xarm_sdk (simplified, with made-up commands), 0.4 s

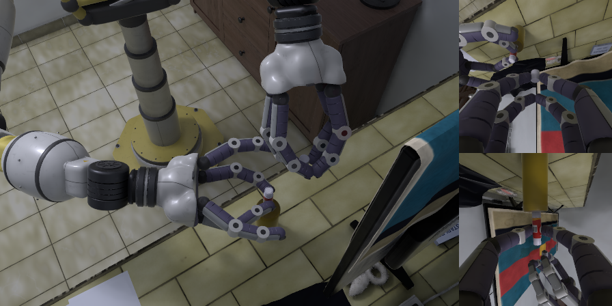R 942 159 191, 30 94 -17, -95 30 0, 14, tips 30 -16 234, 29 23 234, -29 101 236, -29 -104 234. L 952 235 291, 59 -9 -80, 16 99 1, 15, tips 30 20 233, 29 -21 234, -29 -9 232, -29 9 232. Camera 1326 -27 1003, -53 14 -84, 32 95 -4
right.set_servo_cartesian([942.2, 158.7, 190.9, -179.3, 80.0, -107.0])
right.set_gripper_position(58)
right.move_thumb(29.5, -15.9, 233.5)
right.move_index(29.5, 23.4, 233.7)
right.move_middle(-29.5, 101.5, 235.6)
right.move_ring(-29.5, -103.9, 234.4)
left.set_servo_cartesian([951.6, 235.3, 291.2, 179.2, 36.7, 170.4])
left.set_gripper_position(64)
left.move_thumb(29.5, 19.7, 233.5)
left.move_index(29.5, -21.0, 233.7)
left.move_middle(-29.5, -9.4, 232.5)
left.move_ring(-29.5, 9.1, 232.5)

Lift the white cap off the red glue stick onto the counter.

right.set_servo_cartesian([945.0, 150.0, 215.3, -227.2, 77.1, -154.1])
right.set_gripper_position(0)
right.move_thumb(29.5, 15.2, 217.3)
right.move_index(29.5, -22.0, 210.4)
right.move_middle(-29.5, 101.9, 235.4)
right.move_ring(-29.5, -104.0, 234.3)
left.set_servo_cartesian([950.9, 285.4, 205.9, 177.4, 36.0, 173.6])
left.set_gripper_position(1)
left.move_thumb(29.5, -10.4, 218.5)
left.move_index(29.5, 23.5, 210.4)
left.move_middle(-29.5, 31.9, 207.6)
left.move_ring(-29.5, -32.1, 207.6)
